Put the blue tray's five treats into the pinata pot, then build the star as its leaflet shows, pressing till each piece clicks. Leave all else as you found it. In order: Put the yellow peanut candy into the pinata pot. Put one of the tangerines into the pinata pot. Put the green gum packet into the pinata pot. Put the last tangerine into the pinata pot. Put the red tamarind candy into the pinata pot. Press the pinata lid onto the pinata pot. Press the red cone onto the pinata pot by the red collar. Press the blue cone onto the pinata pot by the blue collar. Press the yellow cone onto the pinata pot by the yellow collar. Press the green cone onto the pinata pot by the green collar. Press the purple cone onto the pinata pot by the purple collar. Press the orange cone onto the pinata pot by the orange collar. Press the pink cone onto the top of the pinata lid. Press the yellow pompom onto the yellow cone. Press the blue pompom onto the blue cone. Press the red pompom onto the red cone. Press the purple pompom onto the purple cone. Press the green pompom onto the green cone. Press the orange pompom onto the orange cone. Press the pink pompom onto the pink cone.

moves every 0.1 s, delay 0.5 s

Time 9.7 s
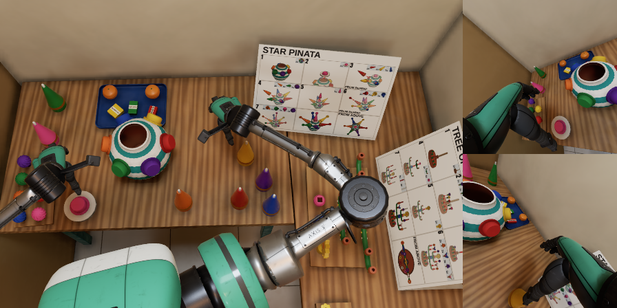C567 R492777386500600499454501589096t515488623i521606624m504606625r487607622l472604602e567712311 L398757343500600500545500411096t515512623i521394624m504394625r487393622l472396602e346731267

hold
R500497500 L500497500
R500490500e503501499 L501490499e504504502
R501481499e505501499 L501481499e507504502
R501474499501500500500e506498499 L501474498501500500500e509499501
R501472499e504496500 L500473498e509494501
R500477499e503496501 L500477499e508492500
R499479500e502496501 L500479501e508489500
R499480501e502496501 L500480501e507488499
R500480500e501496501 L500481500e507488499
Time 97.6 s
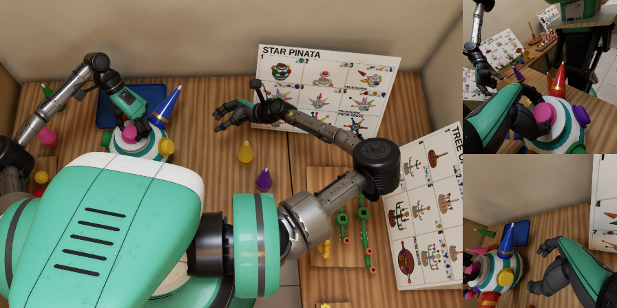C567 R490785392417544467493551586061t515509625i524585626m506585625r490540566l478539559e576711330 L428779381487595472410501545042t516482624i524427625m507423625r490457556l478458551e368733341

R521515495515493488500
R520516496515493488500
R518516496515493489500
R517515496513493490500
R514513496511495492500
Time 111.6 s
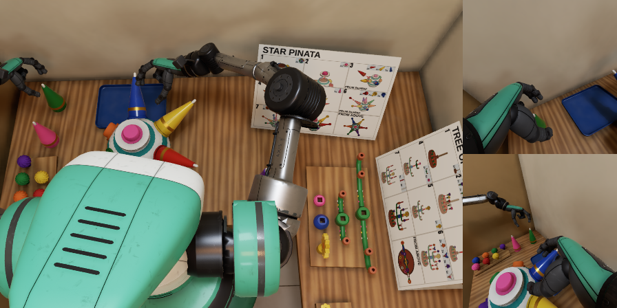C567 R440763404449571452430497571064t515507624i524586625m506586625r490540566l479539560e532688358 L353779423544590503501503400063t515492625i524414626m506414625r490460566l479460559e342725315

R487502481514491490500e479479492 L488519505500486500500
R487503480514490490500e475480491 L491515504500490500500
R487502481514490490500e472479489 L494509503500494500500
R487503481514491491500e473481488 L496505501500497500500
R487503481514491491500e475483488
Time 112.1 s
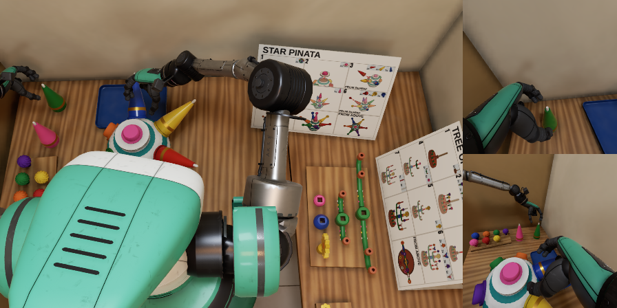C567 R434765395469589466418493556064t515507624i524586625m506586625r490540566l479539560e523676356 L344793428544588516534501406063t515492625i524414626m506414625r490460566l479460559e344729316

R490503483512492492500
R491502486510493493500
R494502490507495495500
R496501493505496497500
R498500497
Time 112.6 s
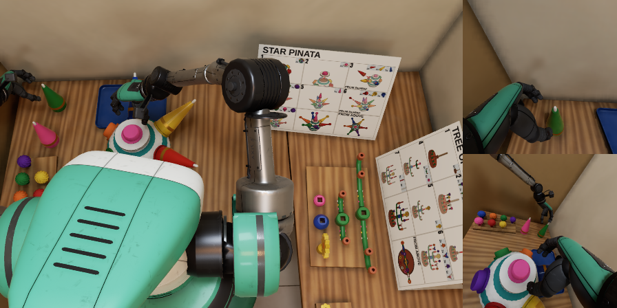C567 R429767386489598486409496541064t515507624i524586625m506586625r490540566l479539560e511666351 L340799429542588522545500411063t515492625i524414626m506414625r490460566l479460559e346731318

hold
hold
hold
L500499500
hold
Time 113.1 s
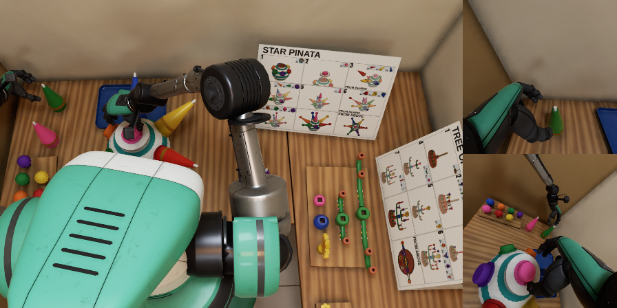C567 R426768381499600500405499531064t515507624i524586625m506586625r490540566l479539560e502661346 L340799429542588522545500411063t515492625i524414626m506414625r490460566l479460559e346731318

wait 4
R500499499
hold
R500499499
hold
hold
R501506499 L504508501
R502513498 L508516502
R503520498 L511525502
R503522498t500504500i500497500m500497500 L511529503499499500500
R501519499t500506500i500495500m500495500 L511531504
R500514499t500506500i500495500 L510529505t500498500i500502500m500503500
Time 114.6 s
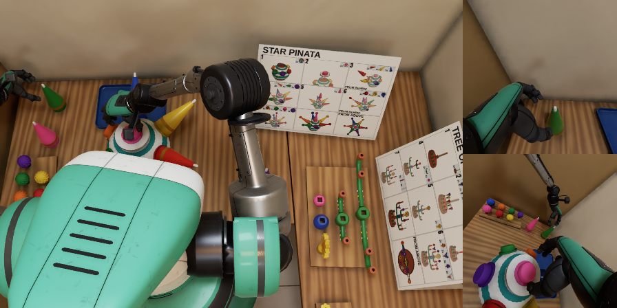C567 R426768381499600500405499531064t515507624i524586625m506586625r490540566l479539560e502661346 L340799429542588522545500411063t515492625i524414626m506414625r490460566l479460559e346731318

R500507500t500505500i500495500m500495500 L508523503t500495500i500504500m500505500
Rt500504500i500495500m500495500 L505515502i500504500m500505500
Rt500504500i500495500 L502507501t500496500i500505500m500505500
Rt500504500i500495500m501496500 Lt500496500i500505500m500505500
Rt500504500i500495500m501496500 Lt500496500i500505500m500505500
